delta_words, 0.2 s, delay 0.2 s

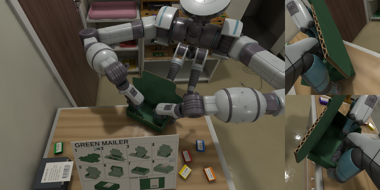R -50 765 513, -19 98 11, 84 22 -49, 5, tips 22 43 152, 23 82 154, 9 54 84. L 120 783 434, 2 100 1, 93 -1 -38, 46, tips 21 -13 153, 22 -104 154, 8 -54 93. Base. Camera 818, 1 79 61, 100 -1 0

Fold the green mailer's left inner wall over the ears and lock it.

R left 2 tipaway 0 close 5t501517494i503477493m500501498 L down 9 tipnear 1 tipright 2 open 2t500500500i500497500m500500500 B500500500
